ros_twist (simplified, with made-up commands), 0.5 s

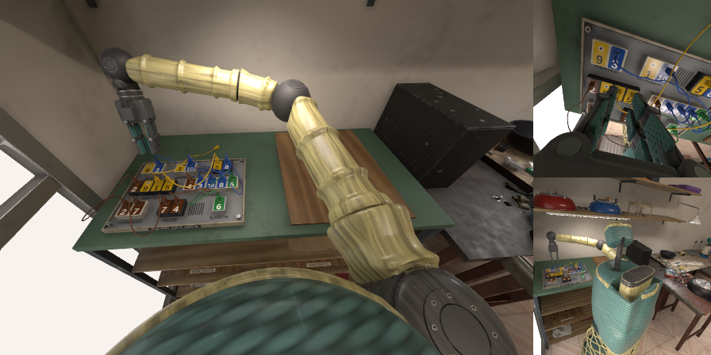R 728 150 164, -30 9 -95, -32 -95 1, 26. Base. Head -22 46. Camera 125 -31 524, 64 -26 -72, -38 -93 0

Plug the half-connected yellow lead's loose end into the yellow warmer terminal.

twist: {linear: {x: 0.104, y: -0.158, z: 0.081}, angular: {x: -0.62, y: -0.83, z: -0.45}}
gripper: {position: 0.026}
cmd_vel: {linear: {x: 0.000, y: 0.000}, angular: {z: 0.000}}
head: {pan: 0.00, tilt: 0.00}
